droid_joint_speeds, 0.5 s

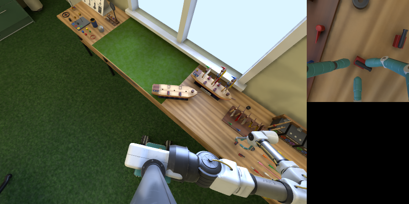R joints 56 98 -99 105 81 -47 -131, 270 -648 53, 0 0 -100, -78 63 0, 32, tips 0 -23 199, 19 11 199, -19 11 199. Torso joints 475. Base. Camera 29 -1 1194, 35 8 -93, 21 -98 -1

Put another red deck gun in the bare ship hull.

[-0.07, -0.11, -0.06, -0.11, -0.02, 0.12, 0.01, 0.82, 0.000, 0.000, 0.000, 0.000, 0.000, 0.000, 0.000, 0.000, 0.000, 0.000, 0.000, 0.000, 0.000]
